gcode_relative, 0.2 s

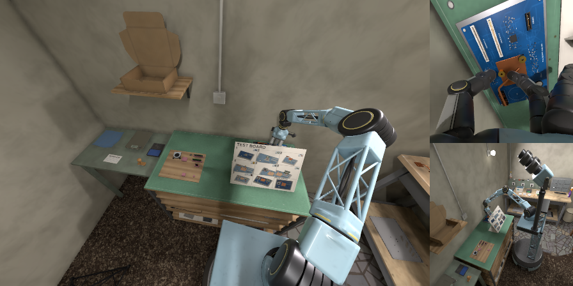R 866 -42 892, 0 0 -100, -96 26 0, 22, tips 0 -24 176, 30 124 158, 0 22 179, -30 122 159. Base. Head 15 48. Camera 17 223 1741, 65 17 -74, 26 -97 0

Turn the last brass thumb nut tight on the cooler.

G91 G1 X0.4 Y0.3 Z-2.8 A0.5 B-0.1 C17.7 S18.8
M100 (thumb) 0.0 2.8 0.1
M100 (index) 0.0 -1.5 0.8
M100 (middle) 0.0 -3.2 -0.1
